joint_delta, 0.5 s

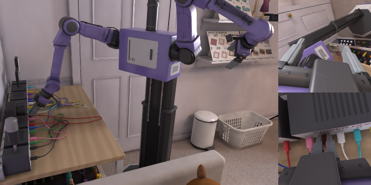R joints 113 18 -10 100 -165 -28 -171, 533 -454 51, 53 -30 -79, -49 -87 0, 12. L joints 157 -5 -90 124 30 -118 63, 34 438 455, -48 -57 -67, 69 24 -69, 94. Torso joints 838. Base. Camera 1177 722 675, -77 -53 -36, -59 81 5

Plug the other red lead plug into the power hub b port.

R502501499503500497501513 B500500500
